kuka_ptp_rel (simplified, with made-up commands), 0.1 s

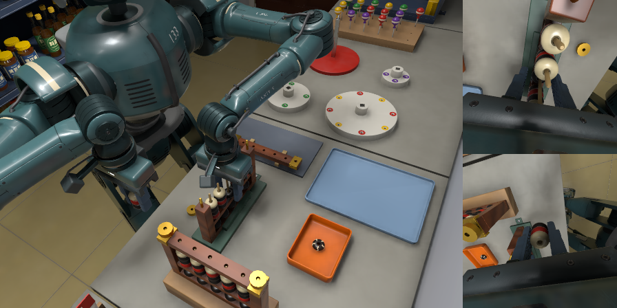R joints 98 66 -76 137 -72 101 -26, 293 -226 186, 0 1 -100, -98 -17 0, 27. L joints 97 7 -98 103 94 -82 15, 353 -48 83, 1 0 -100, -98 -18 -1, 42. Torso joints 376. Base. Camera 743 -386 744, -51 47 -72, 74 67 -8

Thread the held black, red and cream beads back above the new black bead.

R: PTP_REL {A1 -0.07, A2 0.03, A3 -0.04, A4 0.05, A5 -0.09, A6 -0.06, A7 -0.01}
R: GRIP(14.0)
L: PTP_REL {A1 0.63, A2 0.10, A3 0.81, A4 0.01, A5 0.80, A6 -0.74, A7 -0.10}
